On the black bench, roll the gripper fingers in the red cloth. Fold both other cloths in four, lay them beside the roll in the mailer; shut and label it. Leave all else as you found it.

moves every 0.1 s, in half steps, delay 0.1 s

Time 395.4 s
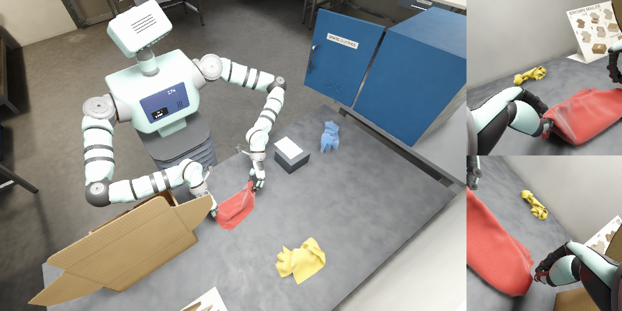C552 R465713345500600500553500416000t513536605i518545606m503543605e382656340 L504712372458587473447500585001t513465603i517452604m504452604e537663472

Rt501510497i499495498m500497499
Rt500506498i500497499m500498500
Ri500498499
R500496503t501502499m500500499
R504496502503500500500t501499500i500499500m500501500
R507496502508500501500t500493500i500504500m500506500
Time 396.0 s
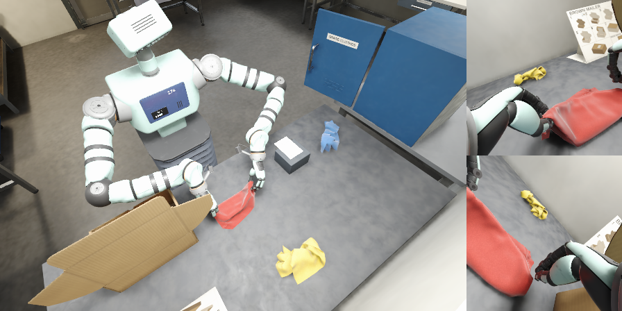C552 R465713346500600500553500416000t512537604i518545605m504543605e383656340 L504712372458587473447500585001t513465603i517452604m504452604e537663472

R510496503508500501500t500496500i500501500m500503500
R511496501508502501500t500492500i500506500m500507500
R512494503511502501500t500497500i500502500m500502500
R512494503511500501500t500493500i500507500m500507500
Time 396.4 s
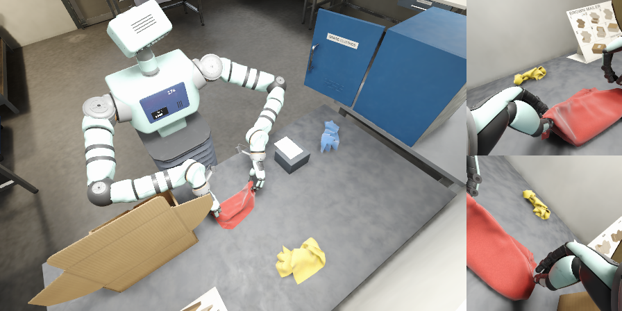C552 R468713346499600507553507415005t512531604i518548606m504548605e385655340 L504712372458587473447500585001t513465603i517452604m504452604e537663472

R512494503511500501500t500498500i500502500m500502500
R512496503511500501500t500493500i500507500m500507500
R512496503510500503500t500498500i500502500m500501500
R512494503508502501500t500493500i500507500m500507500
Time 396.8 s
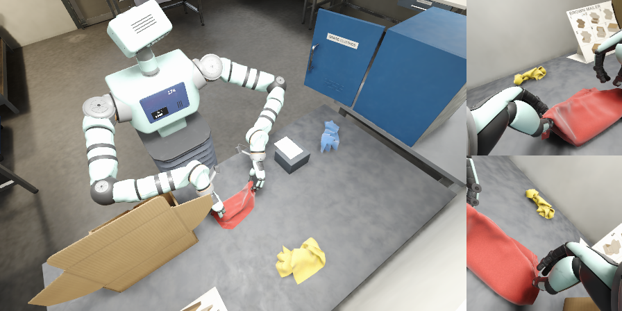C552 R471712347497599516553515416015t512526605i518554606m504554605e388655341 L504712372458587473447500585001t513465603i517452604m504452604e537663472

R514494505510502500500t500498500i500501500m500501500
R512496503511500501500t500493500i500506500m500507500
R512496503511500501500t500498500i500501500m500501500
R512496503511502501500t500493500i500507500m500507500
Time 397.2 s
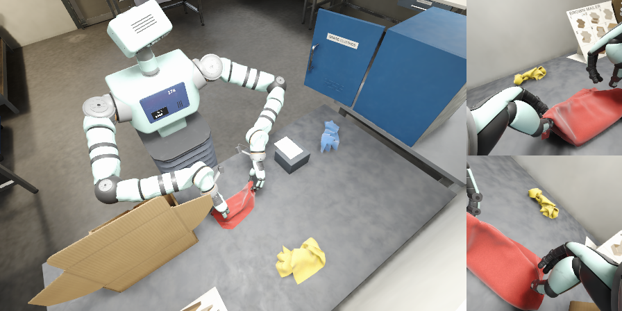C552 R475712348496597524552523417025t512521605i518558606m504558605e391655342 L504712372458587473447500585001t513465603i517452604m504452604e537663472

R512494503508502501500t500498500i500501500m500501500
R512494503508500501500t500493500i499506500m500506500
R512496503511500501500t501498500i499501500m500501500
R512500503510500500500t501493500i500507500m500507500
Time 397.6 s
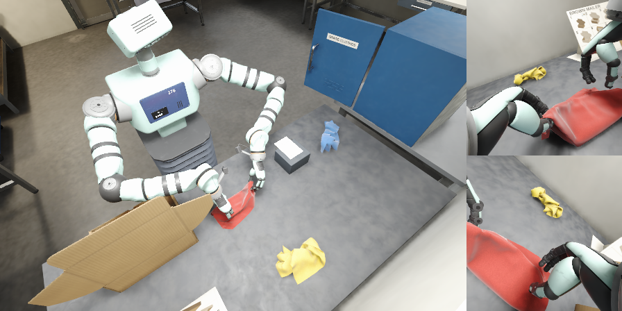C552 R478711348494595531551530419034t512516605i518562606m503563605e395655343 L504712372458587473447500585001t513465603i517452604m504452604e537663472

R512502503507502500500t500499500i500501500m500501500
R512504506t500494500i500507500m500506500
R513506507501500502500t500499500i500501500m500501500
R514510509t500493500i500507500m500507500
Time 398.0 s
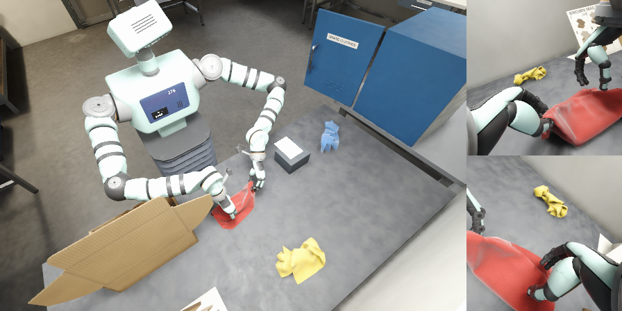C552 R481712349494593536550534420041t513513605i518566606m503566605e397656344 L504712372458587473447500585001t513465603i517452604m504452604e537663472

R513510510t500498500i500501500m500502500
R512512509t500494500i500505500m500505500
R509512506
R506512505t500497500
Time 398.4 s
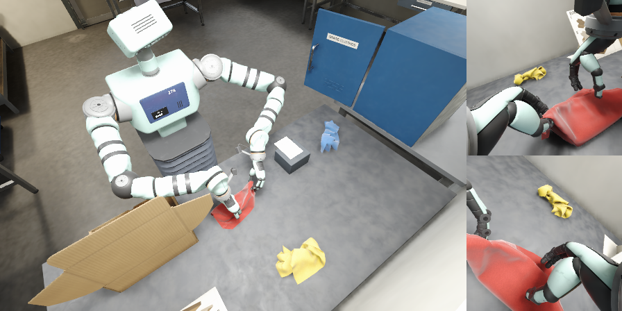C552 R484715351493593536550535420050t513508605i518571606m503571605e401657347 L504712372458587473447500585001t513465603i517452604m504452604e537663472

R502514503
R500514503
R498514504
R497514502
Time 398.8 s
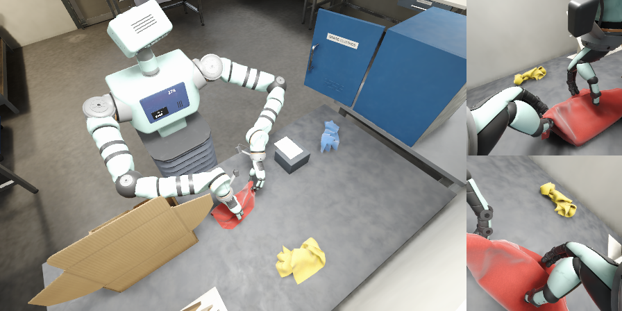C552 R486720352493593536550535420055t513505605i518573606m503573605e403660349 L504712372458587473447500585001t513465603i517452604m504452604e537663472

R497512502
R497508502
R498504501
hold
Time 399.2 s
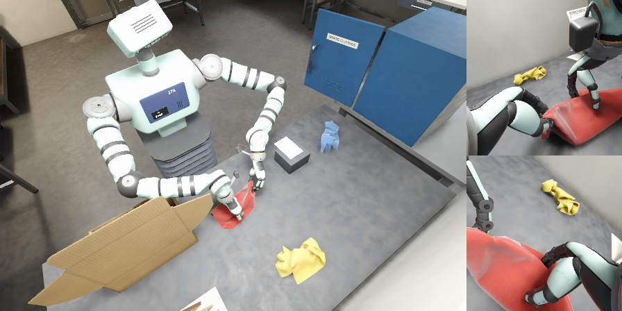C552 R486723352493593536550534420055t513505605i518573606m503573605e403662349 L504712372458587473447500585001t513465603i517452604m504452604e537663472

R497498500
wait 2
R497496502t500502500i500499500m500498500
R495496504t500503500m500499500
R494496505t500507500i500497500m500497500
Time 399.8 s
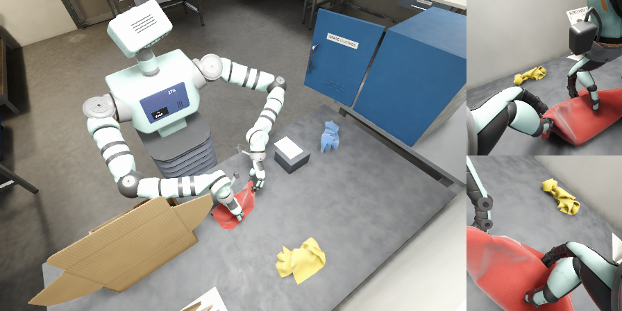C552 R486723352493593536550534420055t513505605i518573606m503573605e403662350 L504712372458587473447500585001t513465603i517452604m504452604e537663472

R494498505t500504500m500496500
R494498505t500504500i500497500m500495500
Rt500504500i500496500m500495500
R495496504i500496500m500495500
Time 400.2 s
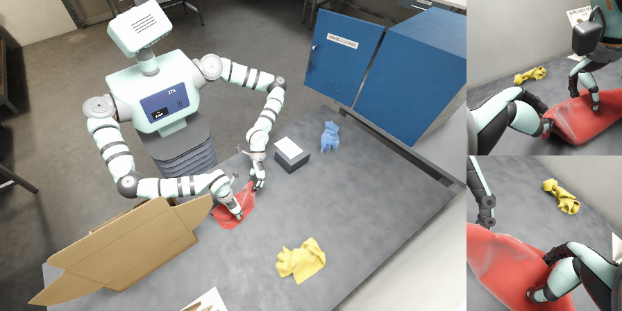C552 R485723353494593536550534420046t513511605i518570606m503568605e402662349 L504712372458587473447500585001t513465603i517452604m504452604e537663472

R495496504t500504500i500496500m500495500
R494498505t500504500i500495500m500496500
R494498505t500502500i500498500m500499500
R494496505t500507499i500495499m500497499
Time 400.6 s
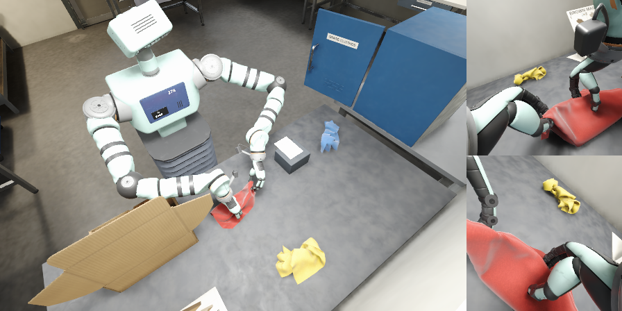C552 R485723354494593536550534420036t513515605i518565606m503563605e402662349 L504712372458587473447500585001t513465603i517452604m504452604e537663472

Rt500503500i500495500m500495500
R495498504t500504500i500494500
R495498506t500503500i500495500m500495500
Rt500504500i500495500m500495500
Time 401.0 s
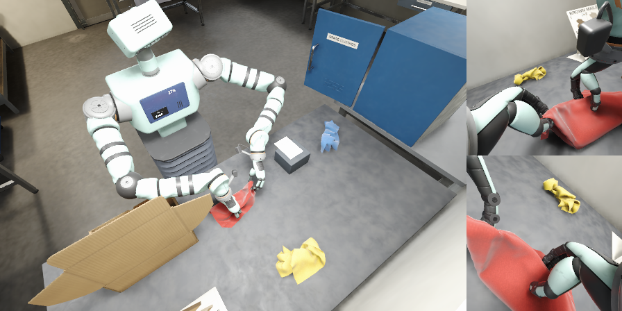C552 R484723354494593536550534420027t513519605i518559606m503560605e401662349 L504712372458587473447500585001t513465603i517452604m504452604e537663472

R494498505t500504500i500494500m500495500
R494498505t500504500m500495500
R494496505t500504500i500494500m500494500
R495496504t500504500
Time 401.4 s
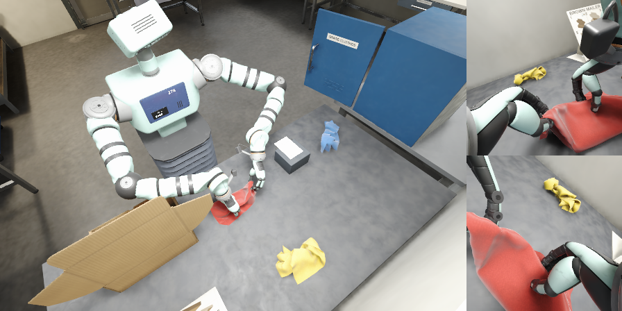C552 R484723355494593536550534420018t513524605i518554606m503554606e401662348 L504712372458587473447500585001t513465603i517452604m504452604e537663472

R495498504t500501499i500497499m500499499
Rt500506498i500494498m500497499
Rt501511497i500491497m500496498
R497496502t501513496i500490497m500495498
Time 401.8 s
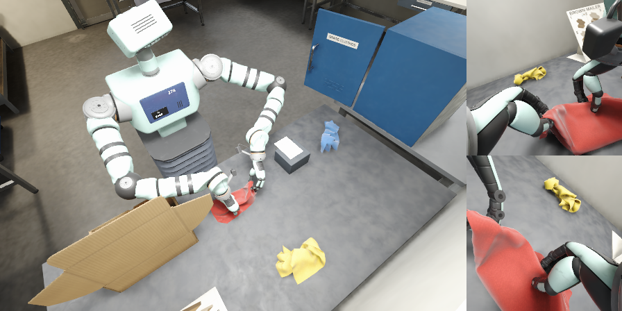C552 R483723355493593536550534420009t513528603i518549605m503551605e400662348 L504712372458587473447500585001t513465603i517452604m504452604e537663472

hold
Rt500507498
Ri499494498m500499500
Rm500498500
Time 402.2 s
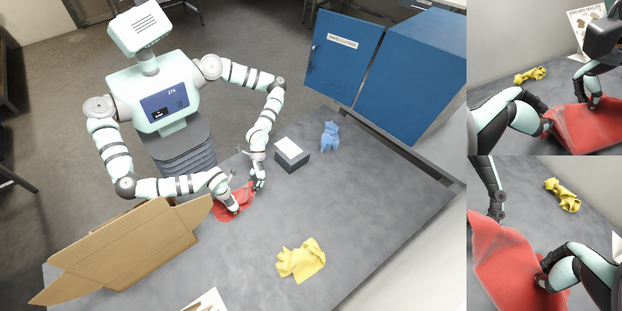C552 R483723356493593536550534420001t514534602i518546604m503547603e400662348 L504712372458587473447500585001t513465603i517452604m504452604e537663472

Rt500507498i499493498
hold
Rt500508497i499492497m500498499
Rm500497499
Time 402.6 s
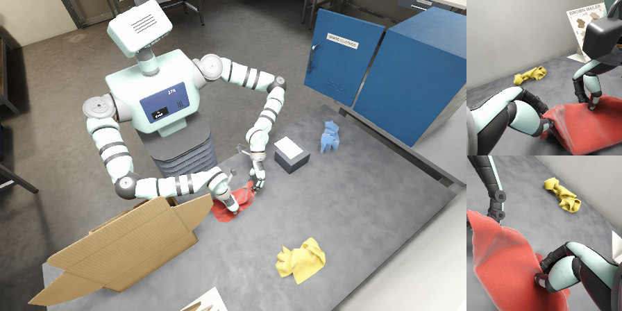C552 R483723356493593536550534420000t514534603i518546605m503547604e401662348 L504712372458587473447500585001t513465603i517452604m504452604e537663472

hold
Ri500492497
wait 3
R496494501t500507498m500498500
R497490502
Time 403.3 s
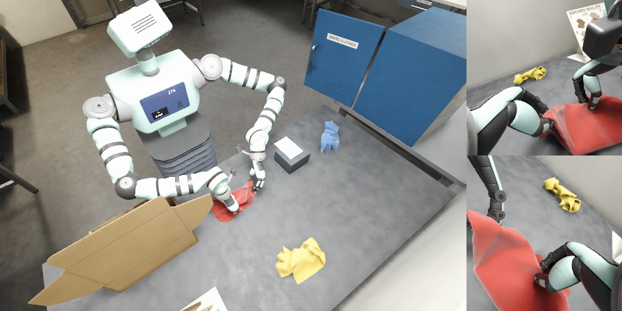C552 R483723356493593536550534420000t513534603i517546605m503546604e400662348 L504712372458587473447500585001t513465603i517452604m504452604e537663472

R497488502i500493498
R497486502
R497484502i500492497
R497484502i499492497
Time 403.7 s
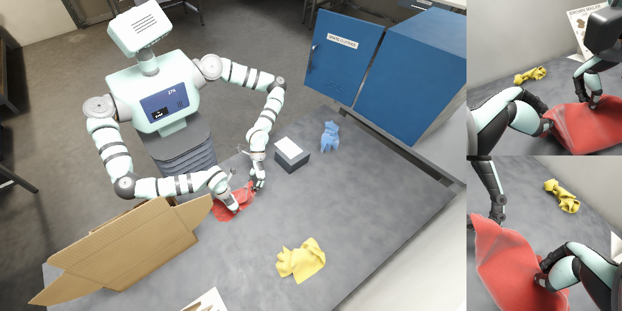C552 R483721356493593536550534420000t514533603i518546605m503545604e400661348 L504712372458587473447500585001t513465603i517452604m504452604e537663472

R494486502
R495486504
R495486504499500498500
R495486504498504497500
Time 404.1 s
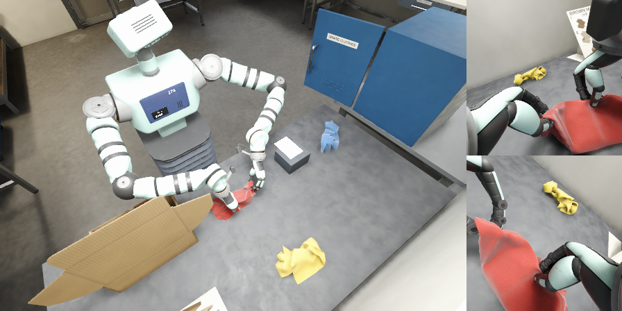C552 R483719356494593536550534420000t513533603i517546605m503545604e400660347 L504712372458587473447500585001t513465603i517452604m504452604e537663472

R495486506494508495500
R495486506491508494500
R494486505491508494500
R492486506491508494500
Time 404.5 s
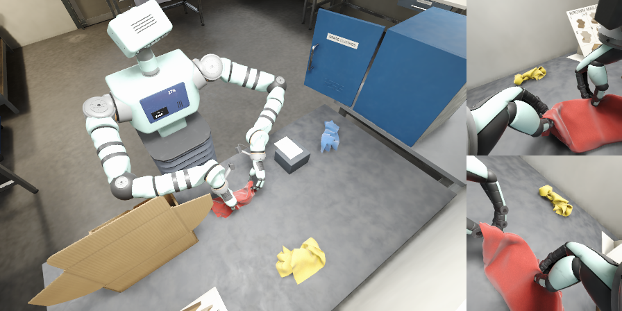C552 R482717357499595531547528416000t513533603i517546605m503545604e399659346 L504712372458587473447500585001t513465603i517452604m504452604e537663472

R492486506491508494500
R495486506492508496500
R495486506492508496500
R496490505493506498500
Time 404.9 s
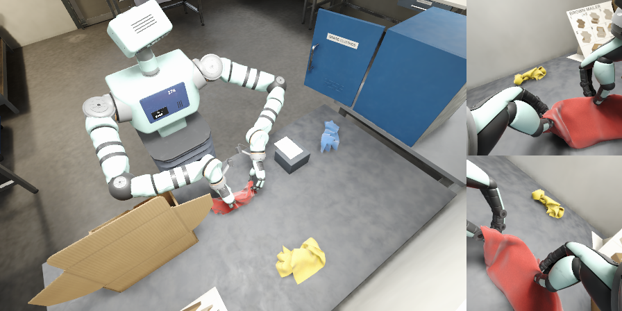C552 R482715358504597525543521412000t513533603i517546605m503545604e398658346 L504712372458587473447500585001t513465603i517452604m504452604e537663472

R495492504494502499500
hold
hold
hold
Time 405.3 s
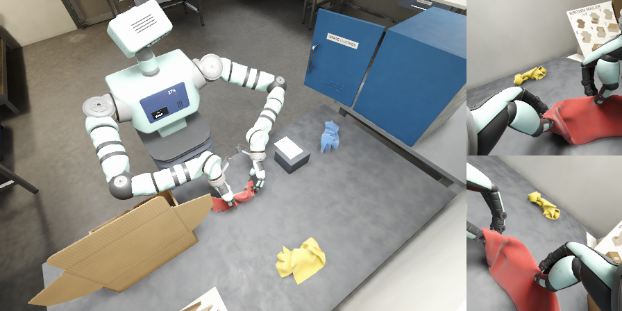C552 R481714359505598521541517410000t513533603i517545605m503545604e399657346 L504712372458587473447500585001t513465603i517452604m504452604e537663472

hold
hold
hold
R497494502499502498500
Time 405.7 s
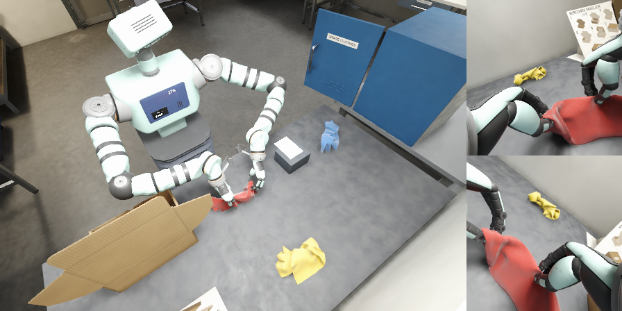C552 R481714359505598521541517410000t513533603i517545605m503545604e399657346 L504712372458587473447500585001t513465603i517452604m504452604e537663472

R495494504
R494492505499504498500 L497494500
R492490506497506500500
R492490506496506498500 L497494500
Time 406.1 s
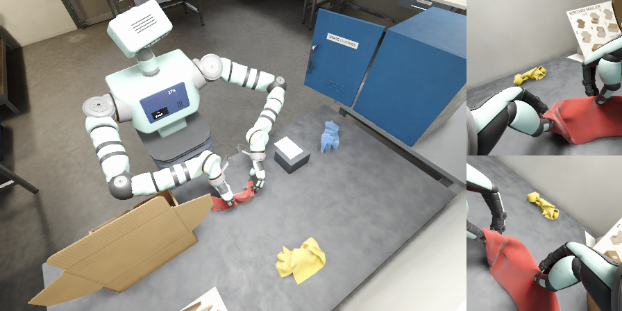C552 R481713359506598520539516409000t513533603i517545605m503545604e399657346 L504712372458587473447500585001t513465603i517452604m504452604e537663472

R492488506496504498500
R492488506496504498500 L497494500
R492490506496506498500
R490490507496506498500 L496494501
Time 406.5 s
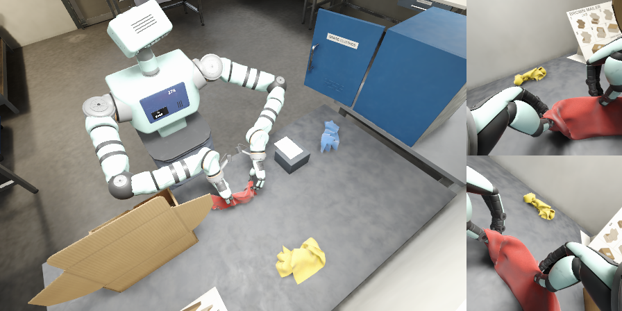C552 R480712360509598517535513407000t513533603i517545605m503545604e399656346 L504711371458587473447500585001t513465603i517452604m504452604e537663471

R490488507496506498500 L496494501
R492488506497506500500e507486500 L497494500
R492488506497506500500 L497494500
R494490505
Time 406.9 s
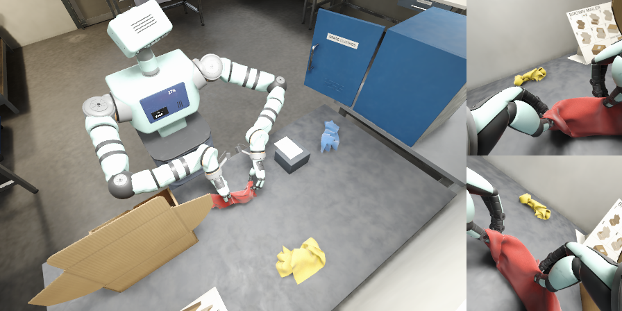C552 R479710362510599513531510405000t513533603i517545605m503545604e400654345 L504711371458587473447500585001t513465603i517452604m504452604e537663471

R495492504499502498500
hold
hold
hold
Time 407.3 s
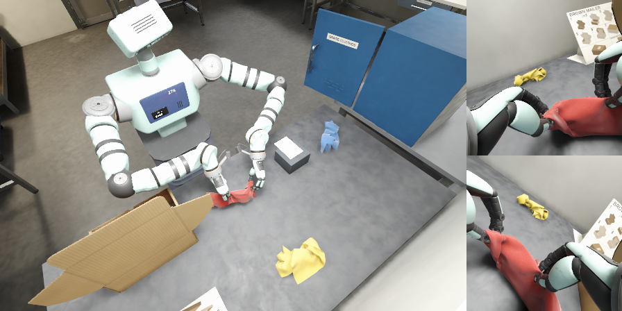C552 R478710362511599512529509405000t513533603i517545605m503545604e400654345 L504711371458587473447500585001t513465603i517452604m504452604e537663471

hold
hold
hold
hold
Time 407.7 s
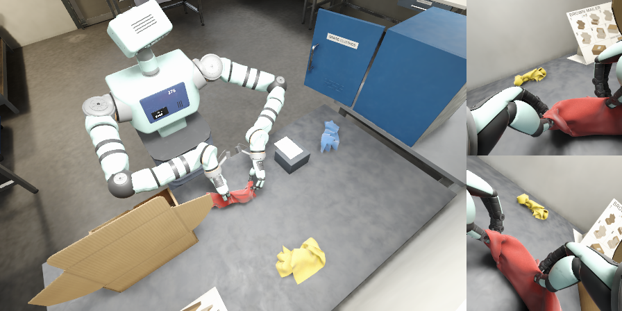C552 R478710362511599512529509405000t513533603i517545605m503545604e400654345 L504711371458587473447500585001t513465603i517452604m504452604e537663471

L497494500
R496492501
R497490502 L497492500
R495488504 L497490500
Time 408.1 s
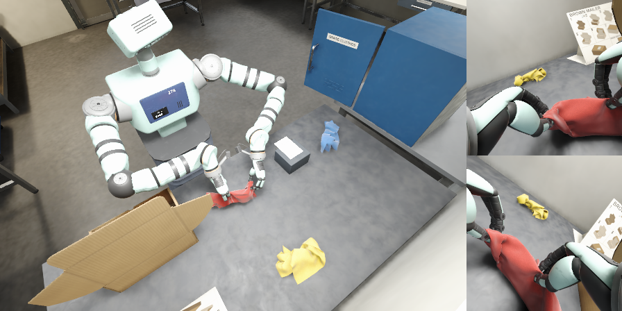C552 R478709362511599513529509405000t513533603i517545605m503545604e400653345 L504710371458587473447500585001t513465603i517452604m504452604e537662471

R495488504 L497490500
R495488504 L497490500
R495488504 L496490498
R495488504 L498488497
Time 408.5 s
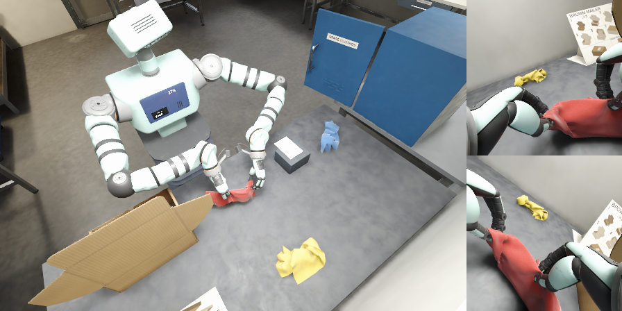C552 R478708363511599512529509405000t513533603i517545605m503545604e400652345 L504709370458587473447500585001t513465603i517452604m504452604e537662470

R495488504 L499488498
R494488502 L497490500
R496488501
L497494500
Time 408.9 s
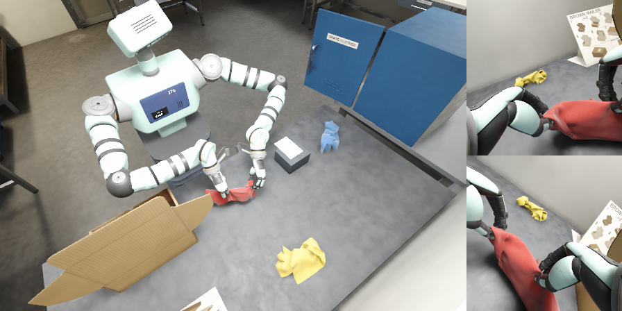C552 R477706363511599513529509405000t513533603i517545605m503545604e400651345 L504707370458587473447500585001t513465603i517452604m504452604e538661470

R497494502
hold
hold
hold
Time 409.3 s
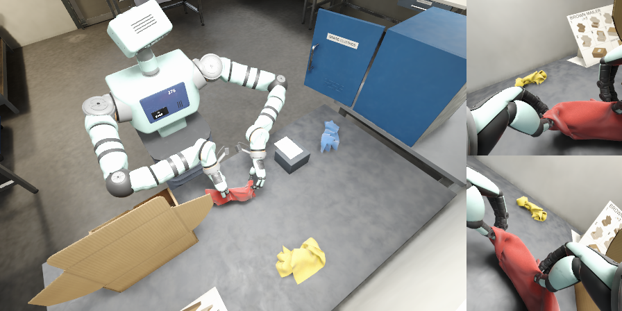C552 R477706363511599512529509405000t513533603i517545605m503545604e400651345 L504707370458587473447500585001t513465603i517452604m504452604e538661470

hold
hold
hold
hold
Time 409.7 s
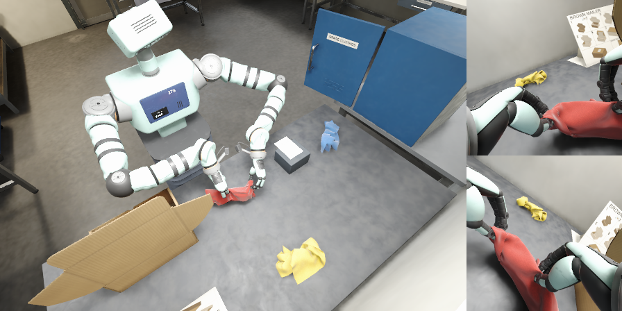C552 R477706363511599512529509405000t513533603i517545605m503545604e400651345 L504707370458587473447500585001t513465603i517452604m504452604e538661470

hold
hold
hold
hold
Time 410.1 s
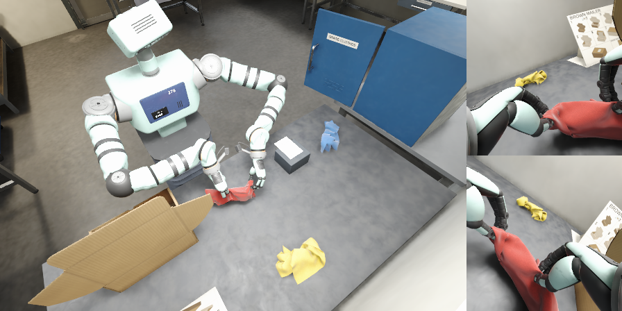C552 R477706363511599512529509405000t513533603i517545605m503545604e400651345 L504707370458587473447500585001t513465603i517452604m504452604e538661470

R497494500500498500500 L495496504
R497492500 L495494504
R497492502500496500500 L495492506500502497500
R497490502500494500500 L493492508
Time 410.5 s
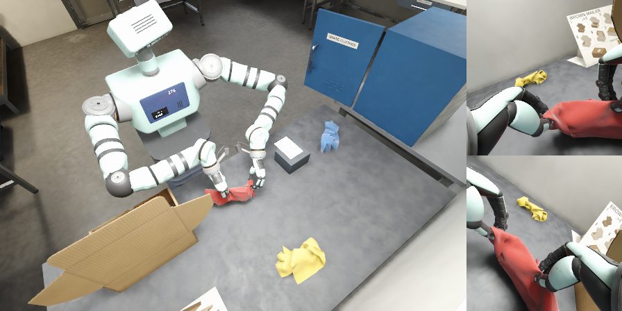C552 R477705363511599513530509405000t513533603i517545605m503545604e400651345 L504707370458587473447500585001t513465603i517452604m504452604e538661470

R497490502500492500500 L494492509502502499500
R497488502500490500500 L494490509
R497488502500490500500 L493488510
R497488502499488498500 L493488513502502499500
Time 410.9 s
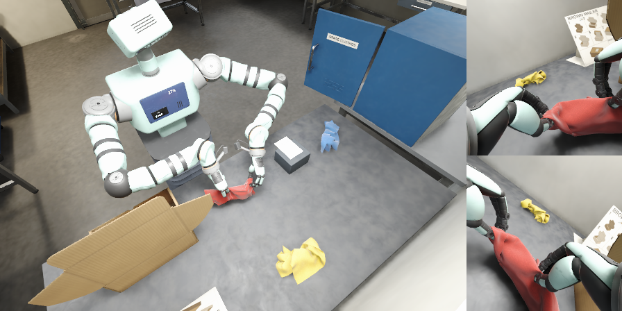C552 R477704364509599513537509407000t513533603i517545605m503545604e399650344 L503705372459588475448500585001t513465603i517452604m504452604e538659471

R494486502499488498500 L493490513
R494486502500488500500 L491490512500500497500
R497488502500488500500 L491488512500500497500
R497488502500490500500 L491488512502502499500
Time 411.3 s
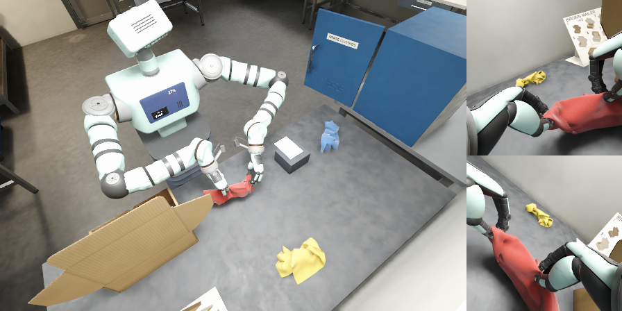C552 R477702364508599514545508411000t513533603i517545605m503545604e397650343 L502704375460588475448500586001t513465603i517452604m504452604e539657473

R497488502500490500500 L491488512
R497486502500488500500 L493488513
R497486502502488499500 L491488512500502497500
R497488502502488499500t501508497 L490490513
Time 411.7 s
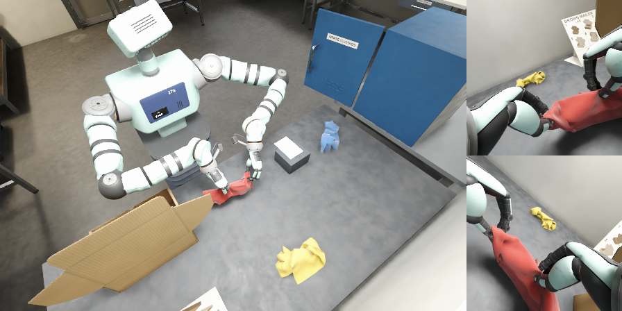C552 R477701364507599514552508415000t513533604i517545605m503545604e395649342 L501702377460589476449500586001t513465603i517452604m504452604e539656474

R494488502500488500500 L490490513
R494488502500490500500 L490488510502502499500
R497488502500490500500 L492488509
R497488502500490500500 L492490509
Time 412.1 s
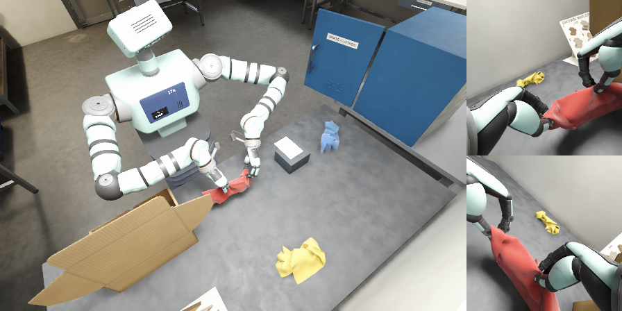C552 R476699365506599515559509420000t513533603i517545605m503545604e393649341 L499700379461589477450500587001t513465603i517452604m504452604e540655475

R497488502500492500500 L492490509502502499500
R497490502500494500500 L492492509
R496492501500494500500 L494492505500500497500
L495494504
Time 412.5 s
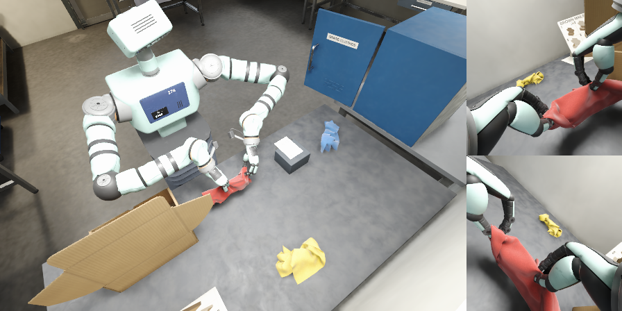C552 R476697365505599515564509424000t513533603i517545605m503545604e392648341 L498699381462590479451500587001t513465603i517452604m504452604e540653476

hold
L496496501500502500500
R498494501
hold
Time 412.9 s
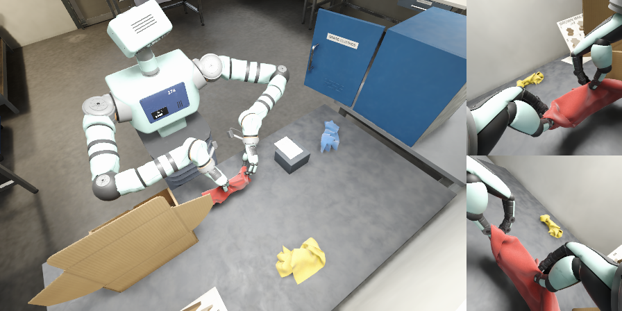C552 R476697365504599516565509425000t513533603i517545605m503545604e392648341 L498698381462590479451500587001t513465603i517452604m504452604e540653476

hold
hold
hold
hold
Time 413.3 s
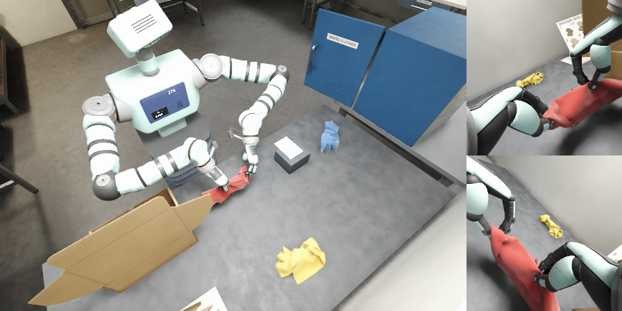C552 R476697365504599516565509425000t513533603i517545605m503545604e392648341 L498698381462590479452500587001t513465603i517452604m504452604e540653476

hold
R496490501 L497492502
R494484502 L497484502
R494476505 L495476504
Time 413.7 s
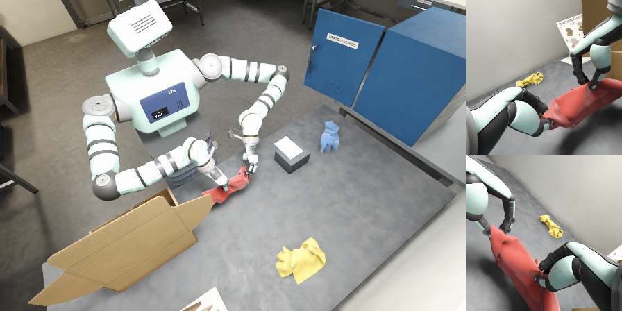C552 R476696365504599516565509425000t513533603i517545605m503545604e392648341 L498698382462590479451500587001t513465603i517452604m504452604e540652476

R494470505 L491472504
R492464506 L491466504
R489458506 L489460506
R488456504 L488458507
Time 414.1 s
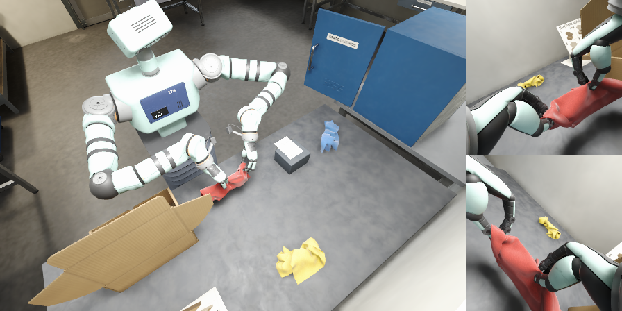C552 R475690366505599515565509425000t513533603i517545605m503545604e392643340 L497691382462590479451500587001t513465603i517452604m504452604e541648476

R486456505 L486456505
R485454507 L485458504
R484456505 L484458505
R480456503 L478456504
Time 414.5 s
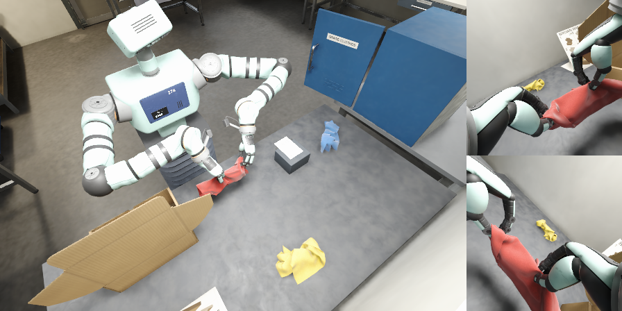C552 R473682367505599515565509425000t513533603i517545605m503545604e391638339 L495684383462590479451500587001t513465603i517452604m504452604e541644475

R474454502 L473456501
R468456497 L468458497
R465460494 L465462494
R464470492 L464470492
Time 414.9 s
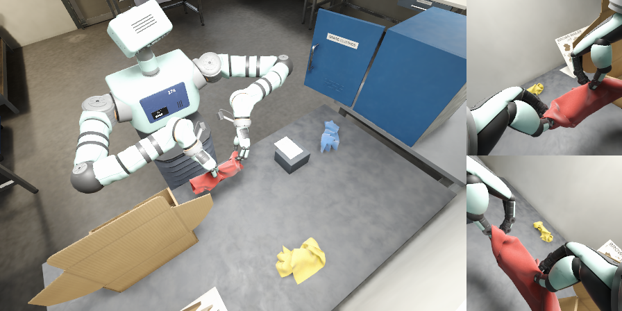C552 R467672366505599515565508425000t513533603i517545605m503545604e385629338 L489674383462590479451500587001t513465603i517452604m504452604e541639470

R466480491 L464480492
R467488490 L464490490
R466492488 L465494487
R463494485 L466494486
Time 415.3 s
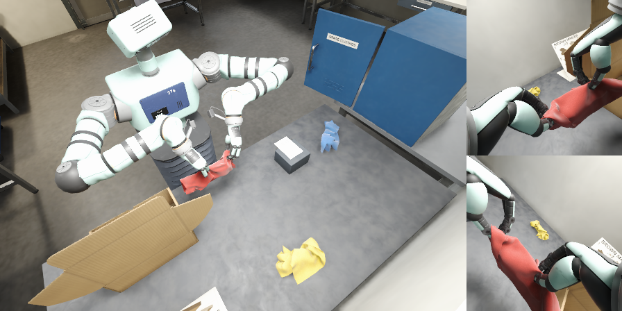C552 R460669364505599515565509425000t513533603i517545605m503545604e377627337 L481671381462590479451500587001t513465603i517452604m504452604e540638461

R462494484 L463496485
R461494482 L459496483
R460494480e453510498 L460494480
R459494479 L460496480
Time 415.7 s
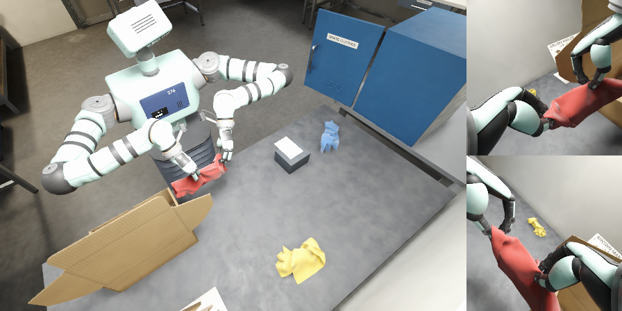C552 R452669360505599516565509425000t513533603i517545605m503545604e367628336 L473670376462590479451500587001t513465603i517452604m504452604e537639450

R460494478 L459496479
R460494478 L459496479
R459494479 L459496479
R459496479 L459496479
